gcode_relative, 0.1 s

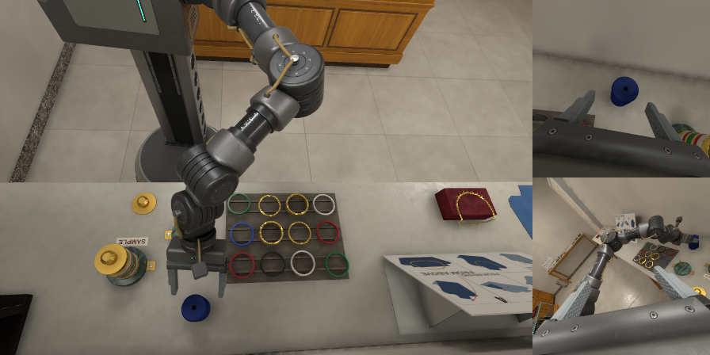R 330 64 514, 22 88 -42, 83 -39 -40, 110. L 740 288 111, 61 0 -79, 1 -100 0, 88. Base. Camera 790 378 765, -45 6 -89, -5 99 9

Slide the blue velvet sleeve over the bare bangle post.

T2 G91 G1 X1.8 Y-1.9 Z0.1
